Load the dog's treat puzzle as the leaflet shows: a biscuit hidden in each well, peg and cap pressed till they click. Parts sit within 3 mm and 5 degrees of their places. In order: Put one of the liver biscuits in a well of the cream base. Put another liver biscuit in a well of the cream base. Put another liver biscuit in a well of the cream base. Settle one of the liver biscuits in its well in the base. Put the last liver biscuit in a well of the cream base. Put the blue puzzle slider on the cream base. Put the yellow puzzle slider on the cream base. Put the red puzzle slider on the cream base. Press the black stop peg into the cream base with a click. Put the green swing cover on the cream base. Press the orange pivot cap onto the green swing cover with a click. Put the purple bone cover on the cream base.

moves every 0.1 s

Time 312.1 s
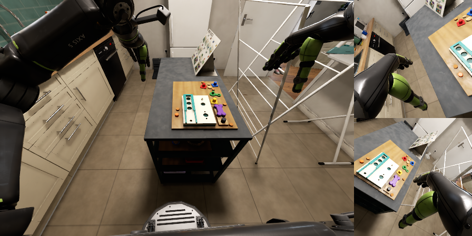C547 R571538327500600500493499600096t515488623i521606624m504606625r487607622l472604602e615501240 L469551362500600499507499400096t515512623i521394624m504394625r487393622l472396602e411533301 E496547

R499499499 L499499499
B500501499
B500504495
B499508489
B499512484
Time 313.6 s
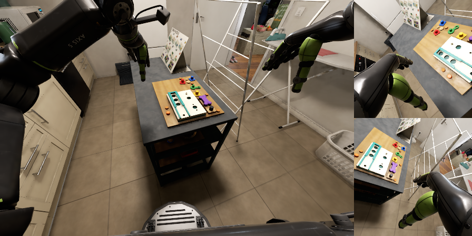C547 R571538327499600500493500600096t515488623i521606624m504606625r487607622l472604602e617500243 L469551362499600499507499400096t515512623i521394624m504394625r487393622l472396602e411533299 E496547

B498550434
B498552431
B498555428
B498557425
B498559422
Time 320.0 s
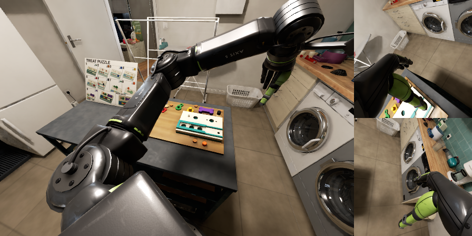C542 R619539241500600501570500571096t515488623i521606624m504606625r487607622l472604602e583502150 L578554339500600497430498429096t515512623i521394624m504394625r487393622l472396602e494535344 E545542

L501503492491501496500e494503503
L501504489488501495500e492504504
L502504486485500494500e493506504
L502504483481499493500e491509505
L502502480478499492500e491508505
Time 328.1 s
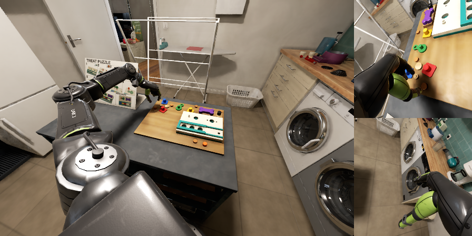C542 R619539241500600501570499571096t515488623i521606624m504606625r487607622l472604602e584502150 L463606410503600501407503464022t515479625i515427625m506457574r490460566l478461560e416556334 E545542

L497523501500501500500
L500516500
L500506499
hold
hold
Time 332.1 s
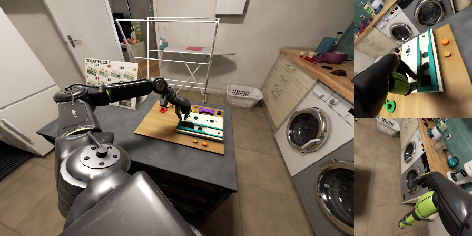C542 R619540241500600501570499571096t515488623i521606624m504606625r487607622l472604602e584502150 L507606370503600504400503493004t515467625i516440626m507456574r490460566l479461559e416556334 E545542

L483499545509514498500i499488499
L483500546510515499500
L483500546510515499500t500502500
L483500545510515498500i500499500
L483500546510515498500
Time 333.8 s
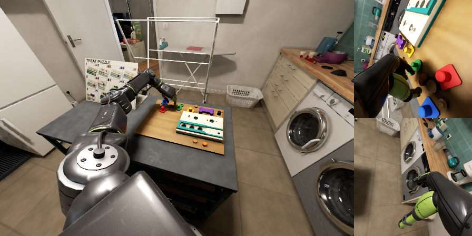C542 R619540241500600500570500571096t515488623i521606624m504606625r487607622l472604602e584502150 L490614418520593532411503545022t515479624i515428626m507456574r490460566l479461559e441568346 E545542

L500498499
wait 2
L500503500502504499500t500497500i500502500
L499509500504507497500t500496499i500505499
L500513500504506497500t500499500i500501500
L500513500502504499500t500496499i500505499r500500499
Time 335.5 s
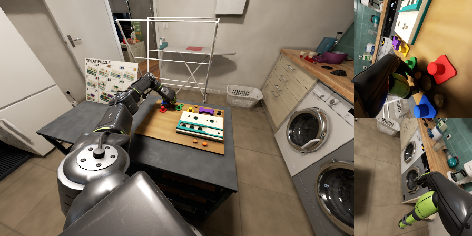C542 R619540241500600501570500571096t515488623i521606624m504606625r487607622l472604602e584502150 L491619420525590535415503553008t515472625i516441626m507456574r490460566l479461559e447570347 E545542

L503496505t501489496i502512495m500500497r500500497l500500497
L502489503t501489497i502511496l501500497
L503475499t500493499i501507498m500500497r500500497l501500497
L504464495500498500500t500494499i501505499m500500497r500500497l501499497e479487497
L509467488501495500500m500500497
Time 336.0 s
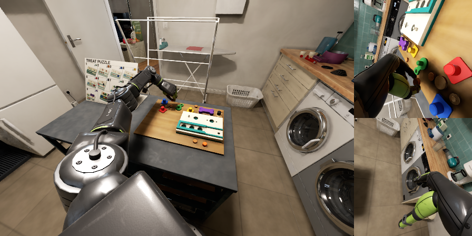C542 R619540241500600500570500571096t515488623i521606624m504606625r487607622l472604602e584502150 L492610421525591535415503552008t514472625i516441626m507456570r490460562l479461556e447566348 E545542

L516478480500492500500i501507498m500500497r500499498l500499498
L520484475500491500500
L526490470500489499500t501493498i501508497m500500498r500499498
L532496463500487499500t501491498i501509497m500500498r500499498l500499499
L535498459500486500500t501492498i501507498
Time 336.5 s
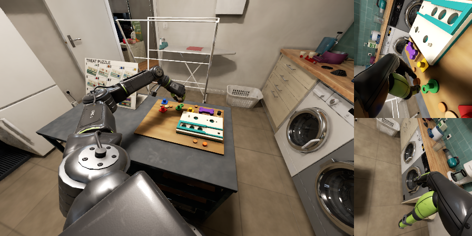C542 R619540241500600500570500571096t515488623i521606624m504606625r487607622l472604602e584502150 L504604407517591539406503535008t514472624i516442626m507456566r490459559l478459554e429563342 E545542

L535498458500485499500t501491498i501508498m500499498r500499498l500499499
L536498458500485499500t501490497i502509497m500499498l500500498
L535500459499485499500t500491498i501509497r500499498
L534503461499486499500t500490498i501510497
L530507466500488499500t501489497i501511496m500500499r500499499
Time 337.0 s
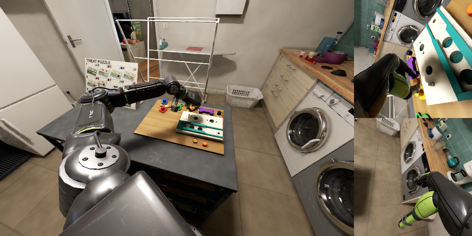C542 R619540241500600500570500571096t515488623i521606624m504606625r487607622l472604602e584502150 L524605384505591542400502506008t514471624i516442626m507455564r490458557l478459551e427563341 E545542

L519512478500492499500t502488497i502512496e511503505
L508515489499496499500l500499500
L502510497t501490497i501510496
L500504499t501493498i501506498
Lt501494499i501505499m500501501r500500501l501501501
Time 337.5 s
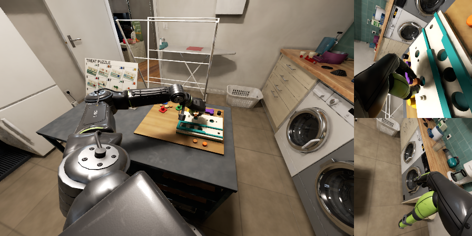C542 R619540241500600500570500571096t515488623i521606624m504606625r487607622l472604602e584502150 L527611379503591542400503500008t514472624i516442626m507455563r490457556l478458551e430564342 E545542

Lm500501502r500501502l501501502
Li501506498m500501503
Lt500495499r500501502
L500499500500499501500
hold
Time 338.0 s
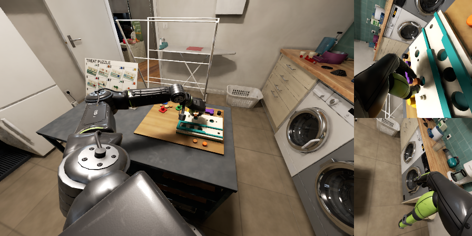C542 R619540241500600501570500571096t515488623i521606624m504606625r487607622l472604602e584502150 L527611380502591542400503499008t514472625i516441626m507456566r490458559l478459553e430564342 E545542

L500499500
hold
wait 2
L501503500
L502507500
L502508499
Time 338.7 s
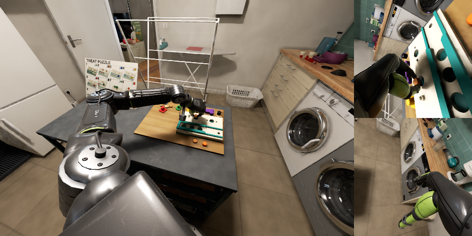C542 R619540241500600501570500571096t515488623i521606624m504606625r487607622l472604602e584502150 L528612380502591542400502499008t514472625i516442626m507456566r490458559l478459553e431565342 E545542

L500505499t500495499i500504499l500500501
L500503499t500498500i500501500l500500501
Lt500501500i500499500l500500499
Lt500504500i500497500l500500499
Lt501506500i500495500
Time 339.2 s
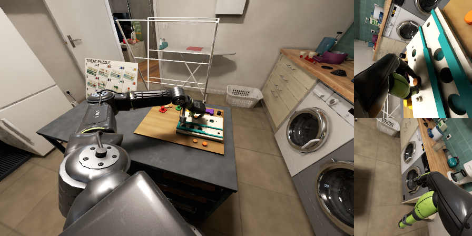C542 R619540241500600501570500571096t515488623i521606624m504606625r487607622l472604602e584502150 L528614380502591542400502499010t513473625i516440626m507456566r490459559l478459553e431566342 E545542

L500496501495501501500t501508499i499489499m500501503r500500502l501501502
L499491502490501500500t502508500i499491500m500502504r500501505l501502503
L500486502486500499500t501502500m500502504l500501502
L499485503483500500500i500496500m500501503r500501504l500500502
L498483504481499499500l500500502
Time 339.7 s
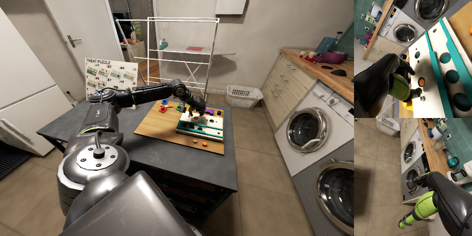C542 R619540241500600501570500571096t515488623i521606624m504606625r487607622l472604602e584502150 L528610380502596526400502499022t515481624i515429626m507458570r490460564l478461555e434565344 E545542

L495484506482496499500m499498503r500500502
L490487511486491499500l500500502
L485491515491486499500l500500502
L482495517496483499500
L481498518499482499500m500500501
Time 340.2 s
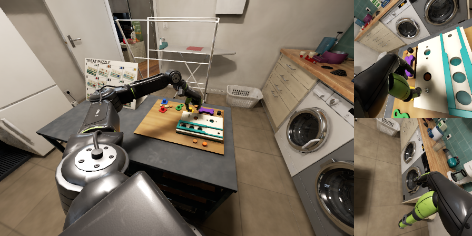C542 R619540241500600500570500571096t515488623i521606624m504606625r487607622l472604602e584502150 L522604386503600501402503479023t515479624i515427625m506456574r490460566l478461559e433563344 E545542

L480499518501482500500
L480499518501481500500
L481499518501481500500
L481499518500482500500
L480499518500482500500
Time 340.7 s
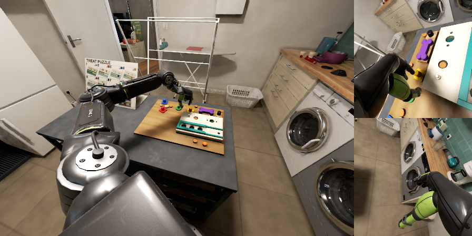C542 R619540241500600501570500571096t515488623i521606624m504606625r487607622l472604602e584502150 L511604396502600503415504447022t515479624i515427625m506457574r490460566l478461559e427561341 E545542

L481499518500481500500
L481499518501481500500
L481499517500482500500
L481499517500482500500
L481499518500482500500
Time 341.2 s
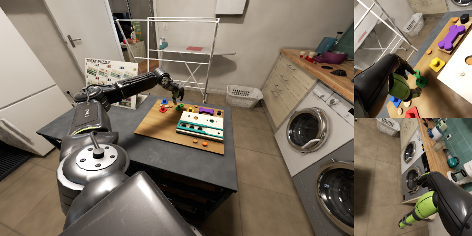C542 R619540241500600501570500571096t515488623i521606624m504606625r487607622l472604602e584502150 L502604405502600503436504423022t515479624i515427625m506457574r490460566l478461559e425560340 E545542

L481499518500481500500
L481501518500481500500
L481508518500482500500
L483515516500484500500
L489520510500489500500
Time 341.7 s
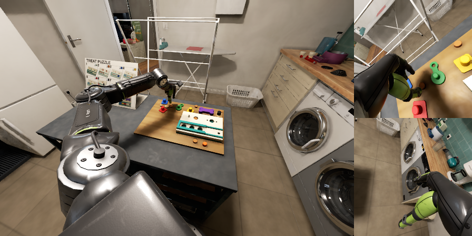C542 R619540241500600501570500571096t515488623i521606624m504606625r487607622l472604602e584502150 L490608416501600503468503405022t515479624i515427625m506457574r490460566l478461559e426561340 E545542

L495519504500495500500
L498512501
L500503499
hold
hold
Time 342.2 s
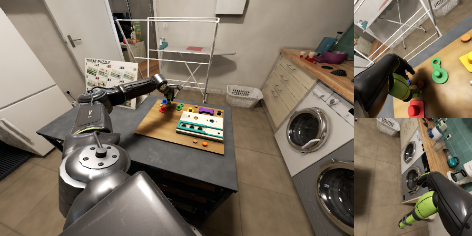C542 R619540241500600500570500571096t515488623i521606624m504606625r487607622l472604602e584502150 L489614417501600503473503404022t515479624i515427625m506457574r490460566l478461559e426563340 E545542

hold
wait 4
L500506498500499500500
L500513496t500499500
L500515496t500495499i500505499m500500499r500500499
L500511498t500495500i500504500m500499500r499500500e501499501
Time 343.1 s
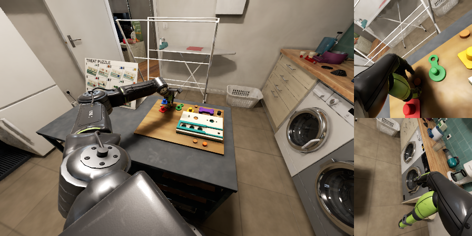C542 R619540241500600500570500571096t515488623i521606624m504606625r487607622l472604602e584502150 L489618416501600503473503404022t515479624i515427625m506457574r490460566l478461559e426564340 E545542

L500507499t500495500i500504500
L500503500i500503500m500500501
L500502499t500496500i499504500
Lt500496500i500504500r501500500
Lt500495500i500504500
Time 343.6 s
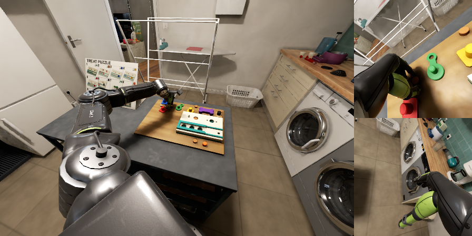C542 R619540241500600501570499571096t515488623i521606624m504606625r487607622l472604602e584502150 L489620416501600503473503404014t515474625i515433625m506457574r490460566l478461559e426563340 E545542

L500500500t500495500i500505500
L500488500t500494500
L501473499500501500500t500495500i500504500
L504461490500506500500t500499500i500501500
L507460480500512500500t501495498i501505498m500500499
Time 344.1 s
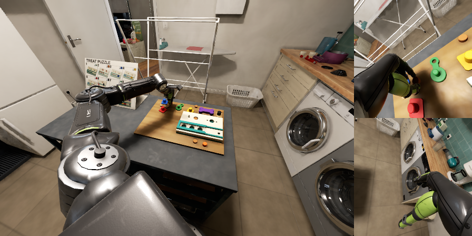C542 R619540241500600500570500571096t515488623i521606624m504606625r487607622l472604602e584502150 L489613415501600503472503404007t515469625i515437626m506457575r490460566l478461559e425561339 E545542

L509472473500516500500t501491497i502510497m500500497r500500497l501500498
L511487470500518500500t501488496i502512496
L512496470500519500500m500500497l501499497
L512498470500519500500i501510497m500500497r500500497
L511499469499519500500m500500497l500500498
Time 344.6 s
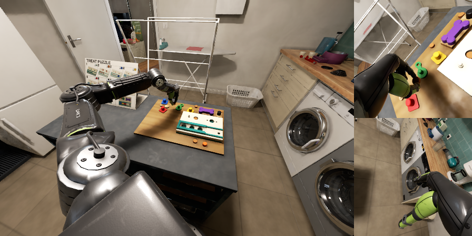C542 R619540241500600500570500571096t515488623i521606624m504606625r487607622l472604602e584502150 L495604401501600503443503418006t515468624i516439625m506456571r491460563l479460557e418557335 E545542

L511499469499519500500m500500497r499500497l500500498
L512499469500519500500
L512499469500519500500m500500497r500500497l500499498
L512499469500519500500
L511499469500519500500
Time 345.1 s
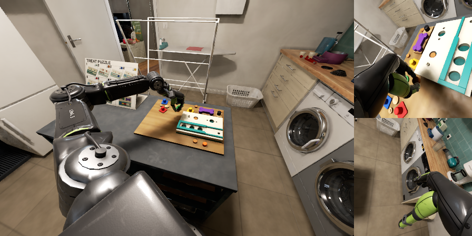C542 R619540241500600500570500571096t515488623i521606624m504606625r487607622l472604602e584502150 L501603383502600502416503446006t515468624i515438625m506456567r490460559l479459553e414555333 E545542

L511500469499519500500i502511497m500500497r500499498l500499498
L512500470499519500500
L512501470500519500500
L511504471500518500500m500499498r499499499l500500499
L508511479499513500500
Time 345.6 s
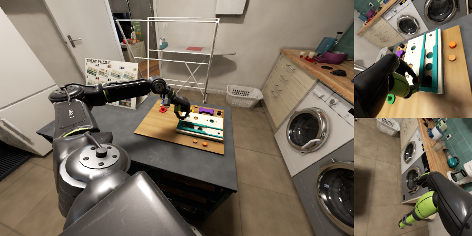C542 R619540241500600501570500571096t515488623i521606624m504606625r487607622l472604602e584502150 L507604366503600501402503478006t515468624i516438625m506456563r490459557l478458551e414555332 E545542

L505516488499507500500
L502511495500503500500r500498499
hold
hold
hold
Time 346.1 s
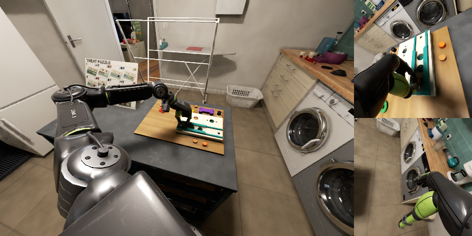C542 R619540241500600501570500571096t515488623i521606624m504606625r487607622l472604602e584502150 L509609363503600500401503485006t515468624i516438625m506455562r490457556l478458551e415556333 E545542

L501505501
L502511502t501492498i501508497
L502509501t500497499i500503499
L501503500t500501500i500499500
Lt500503500i500497500
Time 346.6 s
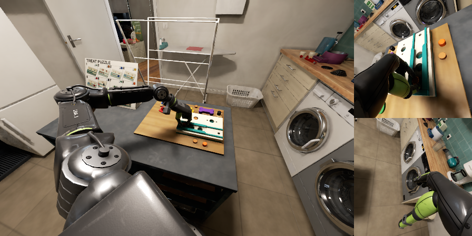C542 R619540241500600501570500571096t515488623i521606624m504606625r487607622l472604602e584502150 L509612364503600500401503485008t515469624i516437625m506455562r490457556l478458551e416557333 E545542

L500497498t500501500i500499500
L502487495t500502500i500498500
L506478490t500508500i500492500m500501503r500501502l500501501
L516483475m500501507r500504504l501503503
L525494460m500502507r500501505l501502505
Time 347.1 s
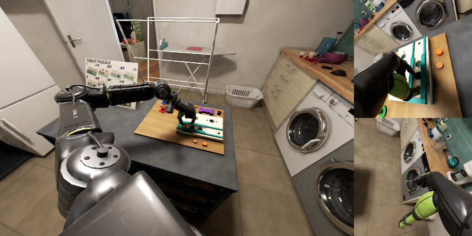C542 R619540241500600501570499571096t515488623i521606624m504606625r487607622l472604602e584502150 L512606358503600500401503485018t515476624i516430625m506456565r490458557l478460552e416557334 E545542

L527504456t500503500i499498500m500501507r500501503
L524510460m500500505r500500506l500500502e515507511
L516516474m500499504l500499503e511505508
L508518488r500501505e506505504
L502513496499501499500r500500502l500500503e501505500
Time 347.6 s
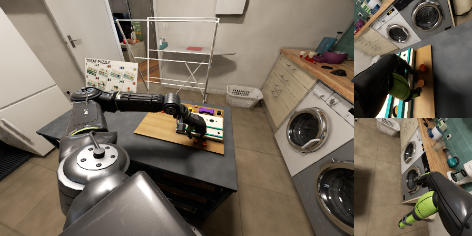C542 R619539241500600501570500571096t515488623i521606624m504606625r487607622l472604602e584502150 L522612342502600500401502485021t515479624i515428625m506457573r490460565l478460557e422560338 E545542

hold
L499500500500500500500
Ll501500501
L500499500
hold
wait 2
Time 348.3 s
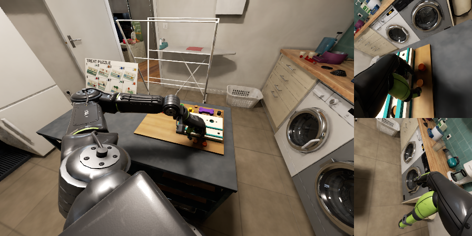C542 R619540241500600501570500571096t515488623i521606624m504606625r487607622l472604602e584502150 L522614342503600500401503485022t515479624i515428625m506456574r490460566l479461560e422561338 E545542

L500500501
hold
hold
hold
L500506499
L500513499
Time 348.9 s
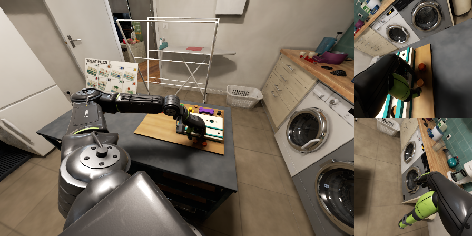C542 R619540241500600501570500571096t515488623i521606624m504606625r487607622l472604602e584502150 L522614342503600500401503485022t515479624i515428625m506456574r490460566l479461560e422561338 E545542

L500515499t501496499i501505499l500500499
L500512500t500496500i500504500l500501500
L500507500i500504500
L500504499t500498501i500503501
Lt500497500i500504500
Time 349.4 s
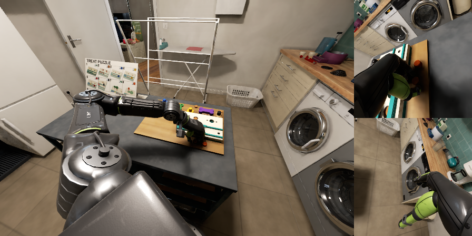C542 R619540241500600501570500571096t515488623i521606624m504606625r487607622l472604602e584502150 L522620342503600500401503485016t515475624i515432625m506456574r490460566l479461560e423563338 E545542

L500502500t500496500i500505500
Lt500496500i500506500
L501500500t500496500
L501489500t500495500i500505500
L502476502t500495500i500506500
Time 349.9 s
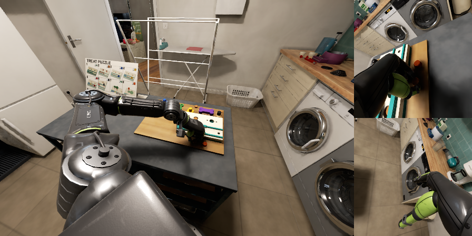C542 R619540241500600501570500571096t515488623i521606624m504606625r487607622l472604602e584502150 L523619342502600500401502485009t515472624i515439626m506456574r490460566l479461560e423562338 E545542

L504465509t500499500i500502500
L509462518t501495499i501506498m500500499r500500499l500499499
L515474529t501490497i502510496m500500497r500500497l501500498
L518491536t501488497i502511496l501500497
L514506528t501488496m500500497r500500497l501500497
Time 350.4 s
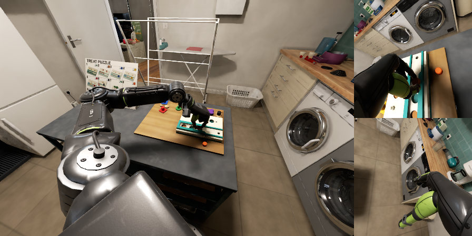C542 R619540241500600501570499571096t515488623i521606624m504606625r487607622l472604602e584502150 L528605354503600500401503486007t515471624i516441625m507456572r490460564l479461558e429563342 E545542

L507513514t501487496i501511496m500500497r500500497
L502510504m500500497r500500497l501500497
Li502512496m500500497r500500497l500500498
hold
Lt501488497m500500497r500499497l500499498
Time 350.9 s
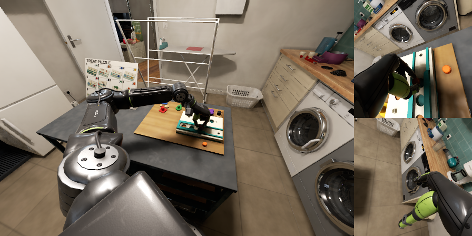C542 R619540241500600501570500571096t515488623i521606624m504606625r487607622l472604602e584502150 L530609358503600500401503486007t515470624i516441625m507456568r490460560l479461554e431565343 E545542

hold
hold
L501505500m500500497r499499498l500499499
L502511500
L501511500501500501500
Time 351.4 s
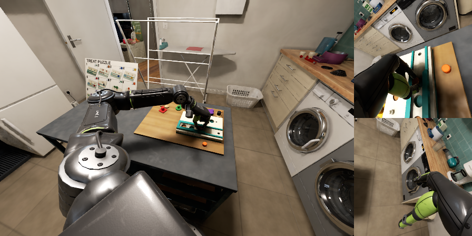C542 R619540241500600501570500571096t515488623i521606624m504606625r487607622l472604602e584502150 L531612358502600500401502486007t515470624i516441625m507456563r490459557l479459552e432565343 E545542

L500508500t501491498i501509498m500499499r500499499
L500504499500500500500t500497499i500503499m500500501r501500500
L500502500t500501500i500499500
L500500500t500503500i500497500r500501501
L500498500t500501500i500500499
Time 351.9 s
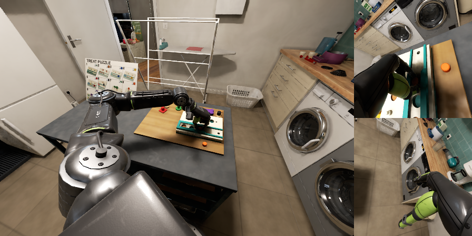C542 R619540241500600501570500571096t515488623i521606624m504606625r487607622l472604602e584502150 L531614358502600500401502486010t515472624i516438626m507456564r491459557l479459552e432566343 E545542

L500486502t500502500i500499499e499494501
L500475507t500509500i499490500m500500502r500500502l500501502e501491502
L500478525i499489500m500501505r500502503
L501488543t501505500m500501504r500501505l500501505
L502495552m499500507
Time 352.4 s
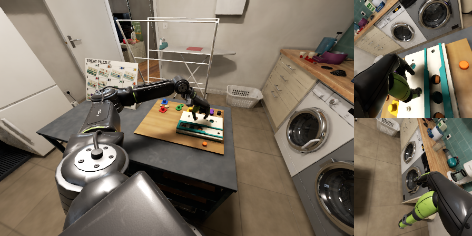C542 R619540241500600501570499571096t515488623i521606624m504606625r487607622l472604602e584502150 L531606369502600500401502486022t515480624i515429625m507457568r490461560l478460554e435564345 E545542

L502498554t500499500r500500503
L502499554t500499500m500500502r500500502l500500502
L502499553m500500502r500500502
L501499552m500500502r500500502l500500502
L501500551
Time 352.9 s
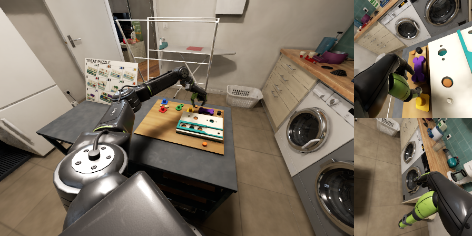C542 R619540241500600501570500571096t515488623i521606624m504606625r487607622l472604602e584502150 L532606401503600500401503486022t515479624i515427625m506457573r490461565l478460559e451566349 E545542

L501504544r500499502
L501507536
L500511528l501501501
L500516516
L499517506
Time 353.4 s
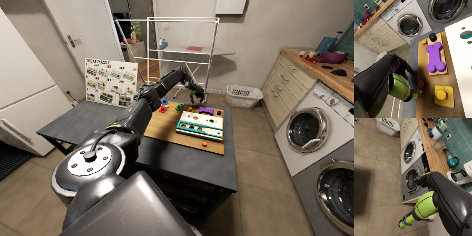C542 R619540241500600500570500571096t515488623i521606624m504606625r487607622l472604602e583502150 L532611416503600500401503486022t515479624i515427625m506457574r490460566l479461560e471565350 E545542

L499509502
hold
L500498499500500500500
hold
L500499499
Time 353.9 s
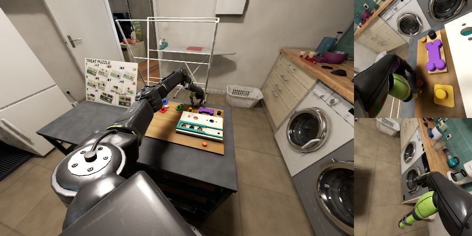C542 R619540241500600500570500571096t515488623i521606624m504606625r487607622l472604602e584502150 L533613416503600501401503486022t515479624i515427625m506457574r490460566l479461560e473566350 E545542

hold
L499501499
L499508500
L499513500t500499500
L500513499t500494499i501505499m500500499r500500498l500499498
L500510499t500496500i500504500m500500501r499500500l500500499
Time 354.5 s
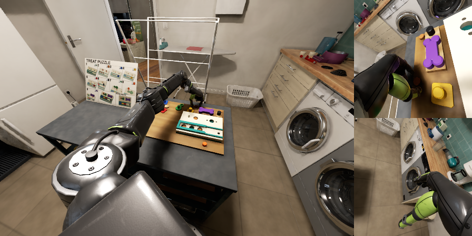C542 R619540241500600500570500571096t515488623i521606624m504606625r487607622l472604602e584502150 L532618417503600501401503486020t515478624i515428625m506457574r490460566l479461560e474568349 E545542

L499506499t500496500
L499503499t500498501i500502501m500500501r500500501l500500501
Lt500497500i500504500
Lt500497500i500505500
Lt500496500i500505500
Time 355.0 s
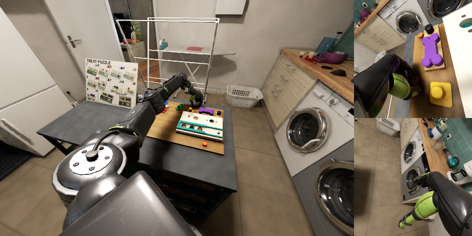C542 R619540241500600501570500571096t515488623i521606624m504606625r487607622l472604602e584502150 L533619417503600501401503486013t515473624i515434625m506457574r490460566l479461560e475568350 E545542

L500498499i500505500
L500486499t500496500i500505500
L499472497t500496500i501505500
L497460490t500499500i500502500e472486503
L494461480t500495498i501505498m500500499r500500499l500500499e461490502
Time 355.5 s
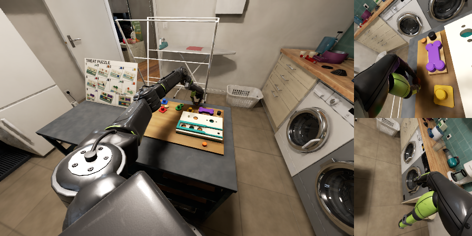C542 R619540241500600500570500571096t515488623i521606624m504606625r487607622l472604602e583502149 L532610415503600501401503486008t515470625i516438626m506457574r490460566l479461560e468565350 E545542

L491474469500500499500t501490497i501509497m500500497r500500497l500500497e454499499
L490487462t501488496i502511496l501500497e452503495
L489495456t501489497m500500497r500500497e452500492
L489498453t501489497m500500497r500500497l501499498
L489499451m500500497l501500498
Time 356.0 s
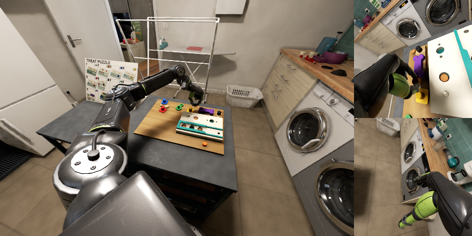C542 R619540241500600500570500571096t515488623i521606624m504606625r487607622l472604602e584502150 L527603394503600501401503486006t515469624i516440625m506457571r490460563l479461556e443564347 E545542

L489499451m500500497r500500497l500500498
L489499451m500500497r500500497l500500498
L489500452
L489503454m500500497r500499497l500499498
L491506458
